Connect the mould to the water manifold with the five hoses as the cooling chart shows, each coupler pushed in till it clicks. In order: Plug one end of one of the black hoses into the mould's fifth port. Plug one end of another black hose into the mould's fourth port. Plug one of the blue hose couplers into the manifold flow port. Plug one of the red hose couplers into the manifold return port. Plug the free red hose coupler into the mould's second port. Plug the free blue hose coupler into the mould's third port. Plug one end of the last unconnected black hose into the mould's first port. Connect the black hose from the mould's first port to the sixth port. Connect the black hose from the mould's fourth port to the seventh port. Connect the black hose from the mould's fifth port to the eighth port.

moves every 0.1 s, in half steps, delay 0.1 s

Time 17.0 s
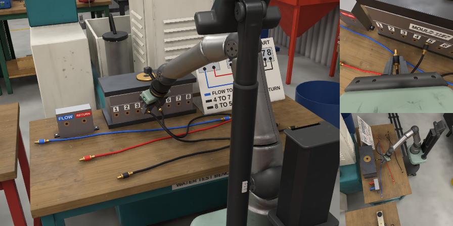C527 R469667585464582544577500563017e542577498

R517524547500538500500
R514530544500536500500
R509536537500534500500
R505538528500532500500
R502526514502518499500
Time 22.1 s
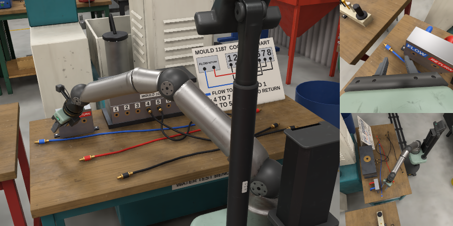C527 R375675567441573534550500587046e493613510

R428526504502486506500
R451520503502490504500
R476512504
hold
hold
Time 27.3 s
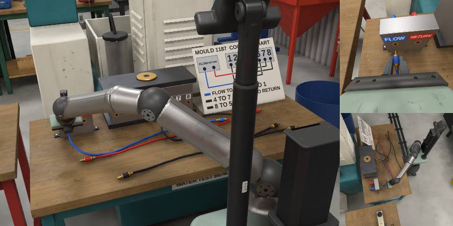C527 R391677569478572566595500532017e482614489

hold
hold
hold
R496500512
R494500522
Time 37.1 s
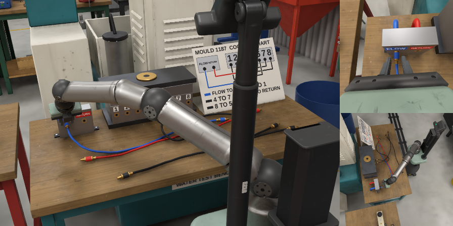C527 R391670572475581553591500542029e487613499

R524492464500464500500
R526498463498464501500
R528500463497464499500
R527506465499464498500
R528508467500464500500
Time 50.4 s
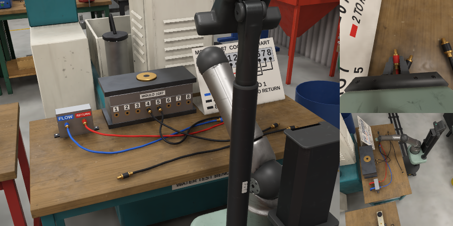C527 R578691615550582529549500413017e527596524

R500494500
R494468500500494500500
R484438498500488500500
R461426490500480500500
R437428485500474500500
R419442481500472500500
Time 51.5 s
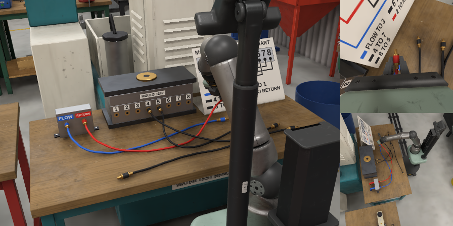C527 R545667608535582546580500440017e530580498

R399488476500470500500
R398492477500470500500
R397494475500470500500
R397496475500470500500
R396498478500470500500
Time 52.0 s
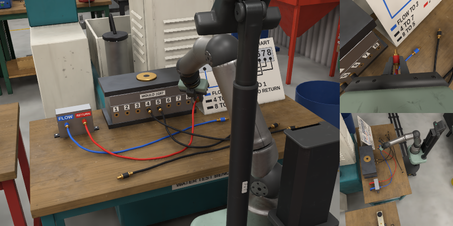C527 R517664601520582554594500465017e530578491

R395500476501470502500
R397502475499472503500
R398504477498470501500
R398508477500470500500
R398510477500470500500
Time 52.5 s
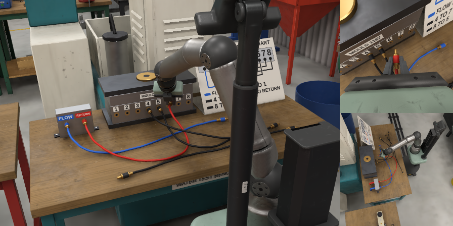C527 R488665595504582557600500493017e525579490

R396514478500470500500
R397518482501470502500
R402524482501470502500
R408532486500472500500
R430538492500478500500
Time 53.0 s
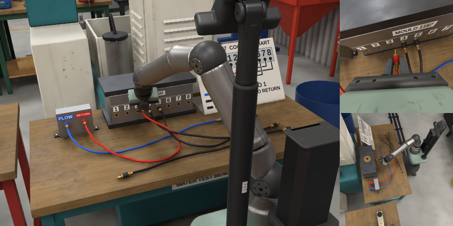C527 R459670589487582556598500522017e517584493

R454538499501484502500
R479524502
R494510502498498501500
R500504500
R500502500500500500500
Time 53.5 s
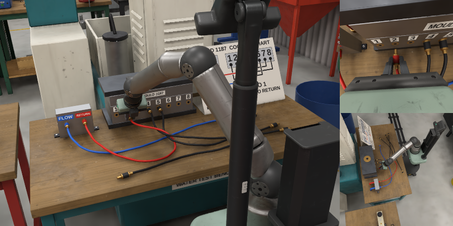C527 R451677589482582554595500532017e514587497

hold
hold
hold
R496500512
R493502525497500499500
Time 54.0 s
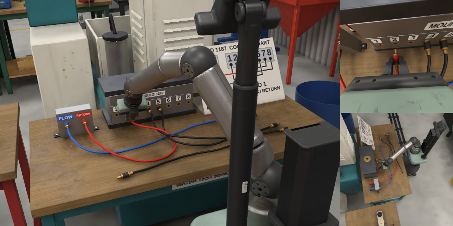C527 R450677590482582554595500532017e513588497

R491502525
R493500520
R492500518
R492500523
R491500525
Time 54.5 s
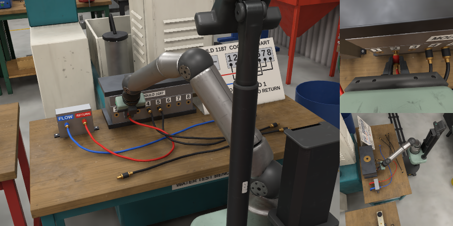C527 R448678596483583553595500532017e512591502

R491500525
R492500523
R493500516
R498500505
R500500496
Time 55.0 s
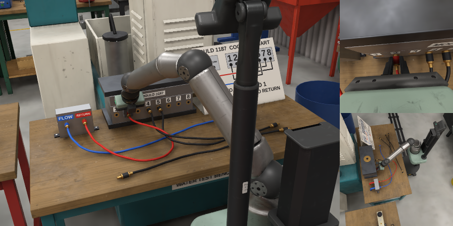C527 R448678597483583552595500532017e512592504

R502500495
hold
R502498495
hold
R502498495500500500515
R502498495500500500512
hold
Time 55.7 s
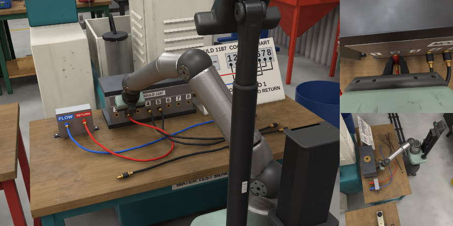C527 R448677597482582554595500532029e512591503

hold
R501498497
R509474490500504500500
R521452483500510500500
R543454483500522500500
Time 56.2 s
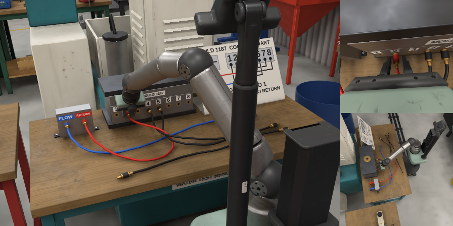C527 R450674595483582554595500530029e514588499

R564470487500534500500
R574484491499536498500
R579490498499536498500
R580496504500538500500
R580498506500538500500
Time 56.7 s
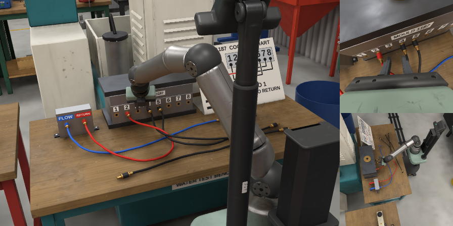C527 R471667593502582556600500495029e517584491

R581502508500538500500
R579502509500536500500
R579504509499536498500
R580504510501538497500
R578506511502536499500
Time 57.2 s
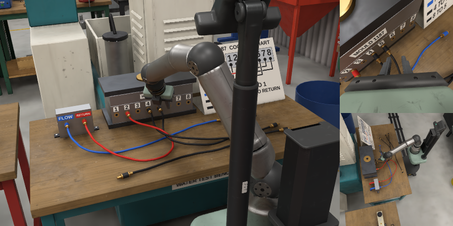C527 R493668595523582552592500460029e518583491

R578506511500536500500
R581508512499538498500
R579510513499538498500
R579510513500536500500
R579512513500536500500
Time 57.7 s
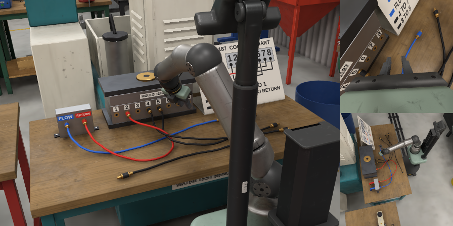C527 R513670598538582542574500433029e517585495

R578514511500536500500
R576516512500536500500
R574520513500536500500
R574524513499536498500
R567526509499532498500
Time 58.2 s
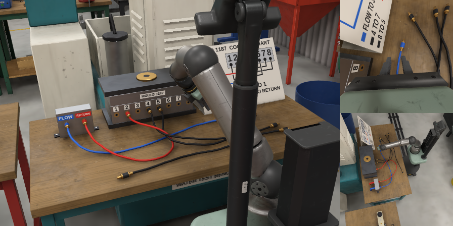C527 R535675601550582526546500411029e515591505

R552526507502528499500
R531518502502518499500
R513508501500506500500
hold
hold
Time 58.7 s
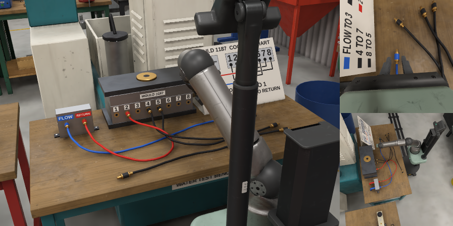C527 R545679603555582517530500405029e514594510

R498500501500500500500
R500500500
hold
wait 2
R512520502500508500497
R521542504500514500500
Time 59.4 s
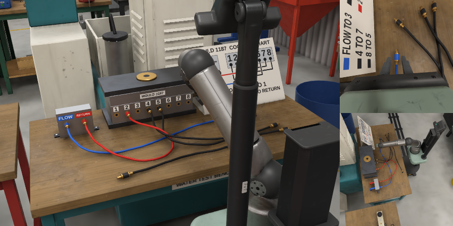C527 R545680603555582517529500404029e514595511

R516552507500512500500
R505548502500508500500
R500530500500504500500
hold
R502500499
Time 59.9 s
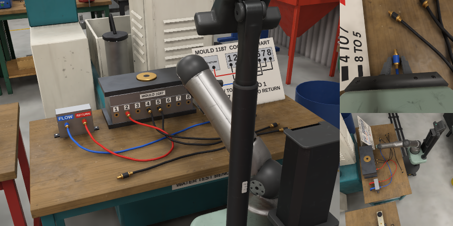C527 R548691603556582512521500402026e511600516

R500500500500500500474
hold
hold
hold
R500496500
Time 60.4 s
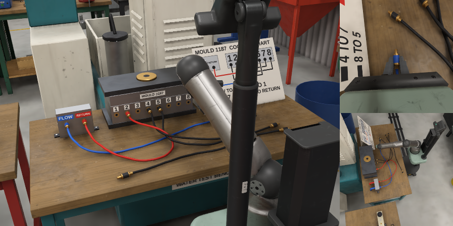C527 R548691603556582512521500402017e511600516

R498472501500492500500
R491446499500482500500
R481434495500474500500
R470436495500468500500
R456444494500466500500
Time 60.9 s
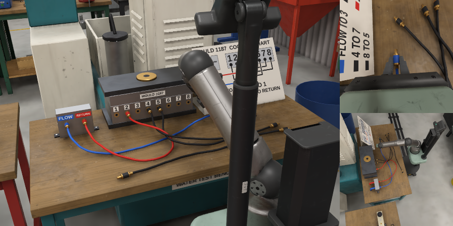C527 R545679603553582521536500407017e516591507

R447454492500466500500
R438462491500466500500
R433470491500464500500
R430478488499464498500
R430482488500466500500
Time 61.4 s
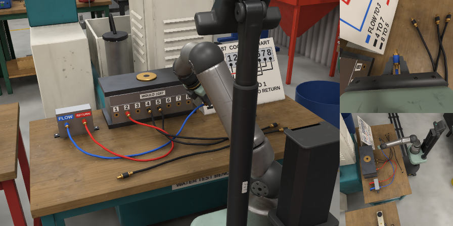C527 R528668600543582538565500424017e520584496

R428484488500466500500
R428488488500464500500
R426492487500464500500
R428496488498466501500
R428498488498464501500
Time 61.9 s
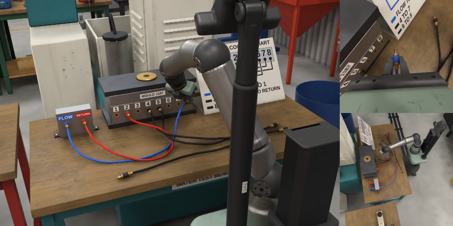C527 R508665597529582550587500451017e523581491

R428498488501464502500
R427502487501466502500
R426504489500466500500
R427506491500464500500
R427510491501464502500
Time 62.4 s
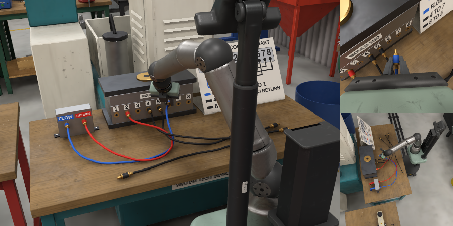C527 R486665594508582557599500486017e523580489

R427514491501464502500
R429518490500464500500
R432524493500466500500
R436530496498466501500
R449536502498470501500
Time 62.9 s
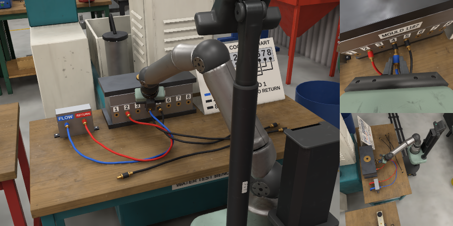C527 R468670592491582557599500517017e521583494

R466540506501476502500
R482528503501486502500
R494512500500494500500
R498502501
hold
